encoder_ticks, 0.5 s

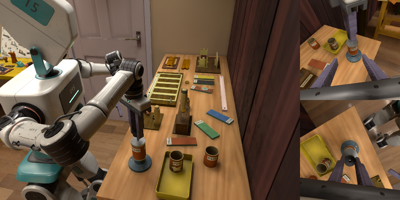R joints 110 33 -87 100 -70 100 -154, 423 -122 170, 0 0 -100, -70 72 0, 31. L joints 68 37 -46 135 -104 80 25, 382 -3 184, 34 -66 -67, -89 -45 -1, 76. Torso joints 329. Base. Camera 538 -739 705, -8 84 -53, 100 7 -4
3304,2419,1056,3188,1249,3191,292,31,2819,2471,1524,3588,865,2963,2335,76,329,0,0,2048

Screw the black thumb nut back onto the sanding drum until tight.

3293,2423,1053,3199,1237,3178,292,27,2813,2484,1536,3591,883,2958,2320,76,329,0,0,2048
